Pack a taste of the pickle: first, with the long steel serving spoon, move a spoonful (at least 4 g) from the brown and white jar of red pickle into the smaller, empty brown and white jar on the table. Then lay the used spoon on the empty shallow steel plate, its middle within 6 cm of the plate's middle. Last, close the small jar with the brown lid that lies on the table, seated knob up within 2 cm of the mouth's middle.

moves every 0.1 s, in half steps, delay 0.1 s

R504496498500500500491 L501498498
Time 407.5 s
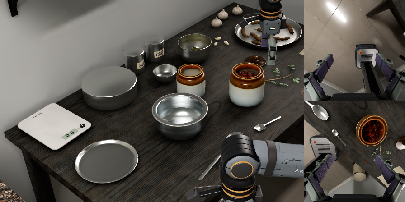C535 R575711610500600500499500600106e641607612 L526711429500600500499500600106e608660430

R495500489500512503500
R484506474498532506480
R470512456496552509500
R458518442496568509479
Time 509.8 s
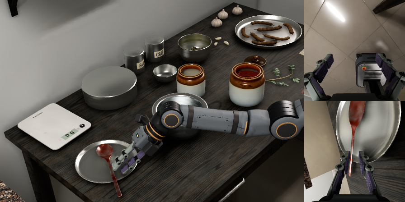C535 R455756536430570486565570528024e576724542 L527805429500600500499500600106e608754430

hold
hold
hold
hold
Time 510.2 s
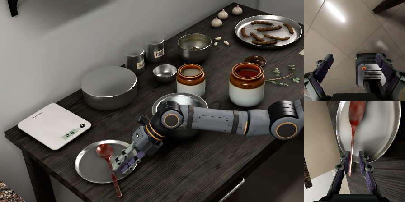C535 R455756536430570486565570528024e576724542 L527805429500600500499500600106e608754430

hold
hold
hold
hold
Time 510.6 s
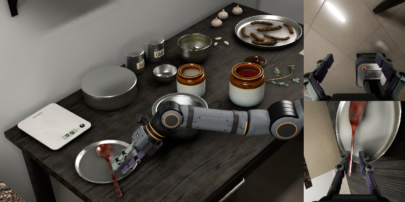C535 R455756536430570486565570528024e576724542 L527805429500600500499500600106e608754430

hold
hold
hold
hold
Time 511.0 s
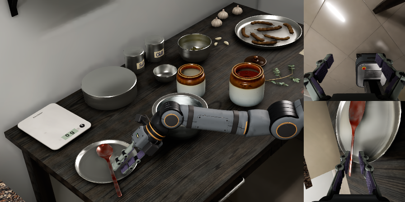C535 R455756536430570486565570528024e576724542 L527805429500600500499500600106e608754430

hold
hold
hold
hold
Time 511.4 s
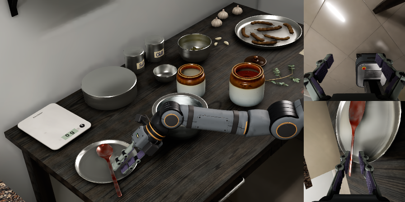C535 R455756536430570486565570528024e576724542 L527805429500600500499500600106e608754430

hold
hold
hold
hold
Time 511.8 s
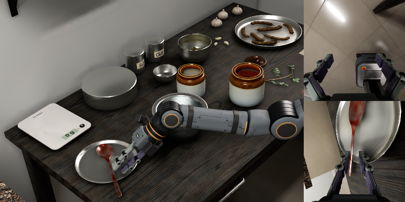C535 R455756536430570486565570528024e576724542 L527805429500600500499500600106e608754430

hold
hold
hold
hold
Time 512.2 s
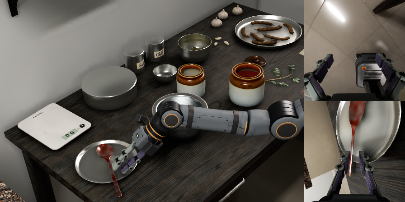C535 R455756536430570486565570528024e576724542 L527805429500600500499500600106e608754430

hold
hold
hold
hold
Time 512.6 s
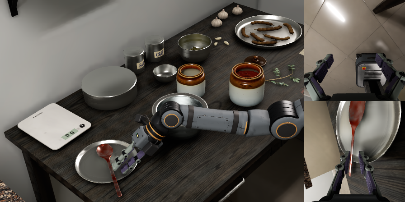C535 R455756536430570486565570528024e576724542 L527805429500600500499500600106e608754430

hold
hold
hold
hold
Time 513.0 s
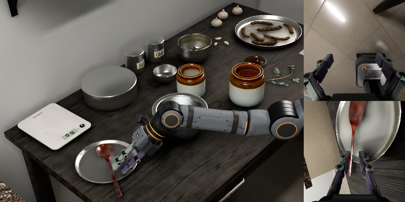C535 R455756536430570486565570528024e576724542 L527805429500600500499500600106e608754430

hold
hold
hold
hold
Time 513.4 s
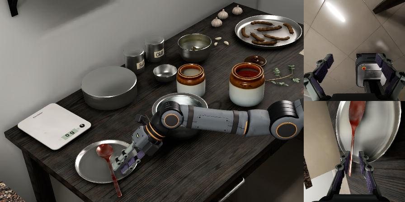C535 R455756536430570486565570528024e576724542 L527805429500600500499500600106e608754430

hold
hold
hold
hold
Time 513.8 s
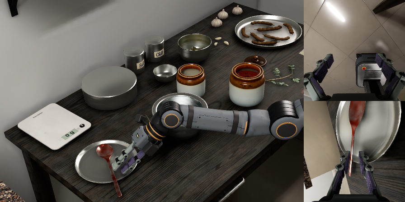C535 R455756536430570486565570528024e576724542 L527805429500600500499500600106e608754430

hold
hold
hold
hold
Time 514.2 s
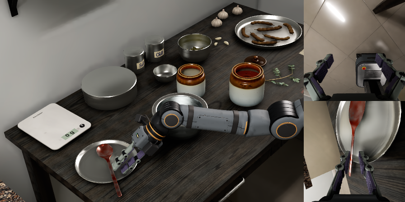C535 R455756536430570486565570528024e576724542 L527805429500600500499500600106e608754430

hold
hold
hold
hold
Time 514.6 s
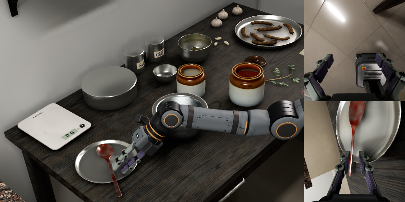C535 R455756536430570486565570528024e576724542 L527805429500600500499500600106e608754430

hold
hold
hold
hold
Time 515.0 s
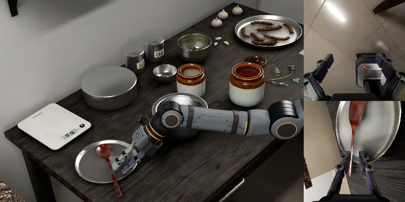C535 R455756536430570486565570528024e576724542 L527805429500600500499500600106e608754430

hold
hold
hold
hold
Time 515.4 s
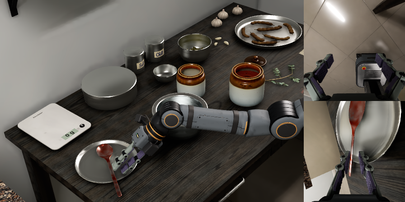C535 R455756536430570486565570528024e576724542 L527805429500600500499500600106e608754430

hold
hold
hold
hold
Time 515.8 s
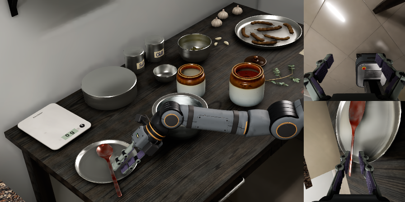C535 R455756536430570486565570528024e576724542 L527805429500600500499500600106e608754430

hold
hold
hold
hold
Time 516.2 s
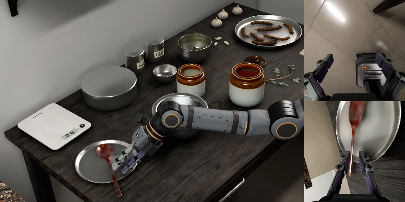C535 R455756536430570486565570528024e576724542 L527805429500600500499500600106e608754430

hold
hold
hold
hold
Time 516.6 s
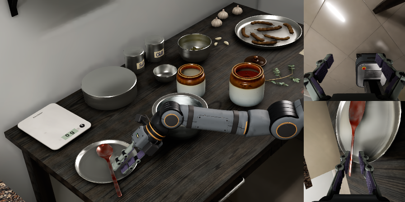C535 R455756536430570486565570528024e576724542 L527805429500600500499500600106e608754430

R506478502
R511458505
R516446519500502497500
R523444539499504494503
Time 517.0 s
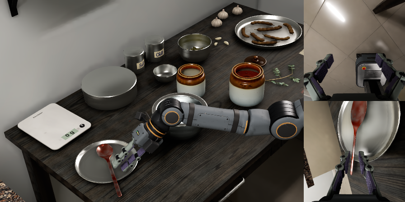C535 R455753537430570486565570528024e576724542 L526805429500600500499500600106e608754430

R534436569498508489500
R546426596497512483505
R560420615498516479500
R568420624498518479503
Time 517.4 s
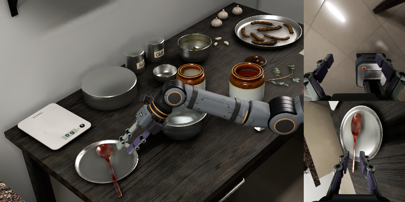C535 R461743548434574489571566525029e576724547 L527805429500600500499500600106e608754430

R574426629499520477500
R582434632499522477500
R588446634499522477500
R593456634501524478504
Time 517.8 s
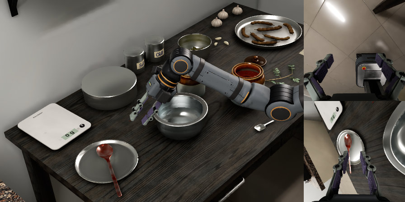C535 R474731571444582495581556515031e578720561 L527805429500600500499500600106e608754430

R596468637502526477500
R599476636504526478503
R603484634504526478500
R605488634505526479500
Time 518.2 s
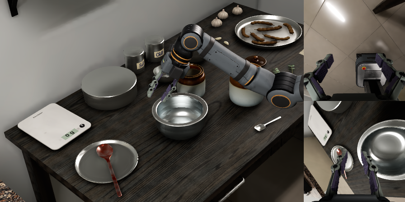C535 R489726592453588504588547504038e583718574 L527805429500600500499500600106e608754430

R607490632505528479500
R609490632505528479504
R611494630505528479500
R612496629505528479500
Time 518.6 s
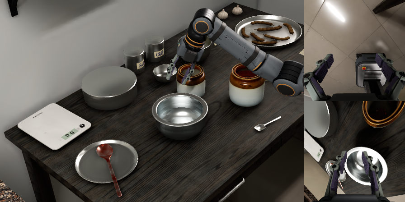C535 R505725614464593512593537491042e591716586 L527805430500600500499500600106e608754430

R614502625505530479500
R615506624507530478500
R615514621505532476500
R615522621506532475503
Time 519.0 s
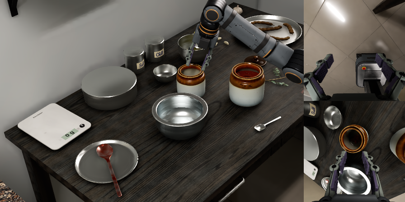C535 R523727634478596519594526477042e601712596 L527805430500600500499500600106e608754430

R614530618506532475500
R617536615506532475500 L501500498
R617542610506532475500
R620546607506534475500
